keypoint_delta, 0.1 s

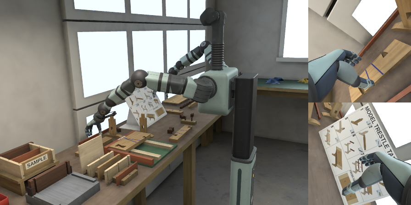R 32 449 1910, 0 100 0, -100 0 1, 81, tips 12 -10 103, 18 88 105, 3 88 106, -11 89 102. L -364 560 1439, -1 100 0, 86 1 -51, 64, tips 13 -1 104, 18 -77 105, 3 -77 105, -11 -78 102. Base. Camera 642, -1 25 97, 100 4 0

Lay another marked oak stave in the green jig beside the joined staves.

R536512538499499521503499479t500500500i500499501m500501500r500499500 L500500500503500498495499503t500500500i500500500m500500500r500500500 B500500500
